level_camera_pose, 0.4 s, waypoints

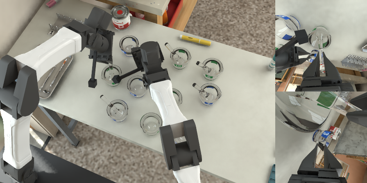R -87 996 662, -18 48 86, -28 -86 42, 21. L -172 953 595, 18 91 38, -98 14 12, 12. Camera 1041, -7 89 44, 100 7 0
R478749416482548586472414542021 L457738399518591538402514512012

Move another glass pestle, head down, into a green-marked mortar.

R478749416482548586472414542038 L457738399518591538402514512038
